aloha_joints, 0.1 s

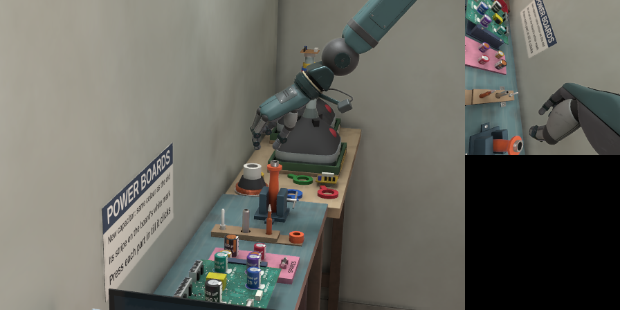R joints 11 18 122 -6 -30, 591 -106 178, 15 -34 -93, 97 22 8, 16, tips 15 25 124, 15 68 126, 6 44 74. Torso joints 533. Camera 935 1420 657, -17 -94 -31, -99 17 2
[0.190, 0.323, 2.121, -0.105, -0.525, 0.16, 0.015, 0.025, 0.124, 0.015, 0.068, 0.126, 0.006, 0.044, 0.074, 0.533]

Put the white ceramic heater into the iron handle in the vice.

[0.189, 0.324, 2.120, -0.105, -0.523, 0.16, 0.015, 0.027, 0.124, 0.015, 0.068, 0.125, 0.006, 0.044, 0.074, 0.533]
